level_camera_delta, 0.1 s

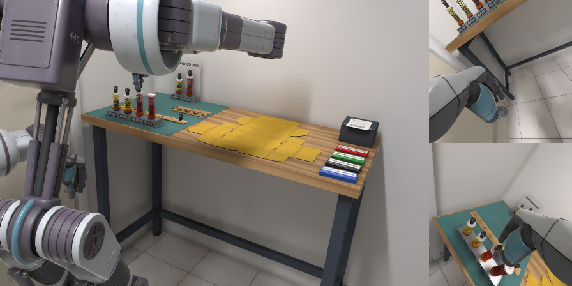R -272 329 1422, 1 100 0, 8 0 100, 11, tips 22 36 153, 24 80 155, 9 55 89. L -442 645 1131, 0 100 0, -19 0 -98, 20, tips 22 -38 153, 30 -78 154, 6 -78 154. Base. Camera 1333, 2 36 93, 100 -6 0

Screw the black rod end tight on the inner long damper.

R500500500499449501500t500500500i500500500m500500502 L501500499500500500501t500500500i500499500m500500500
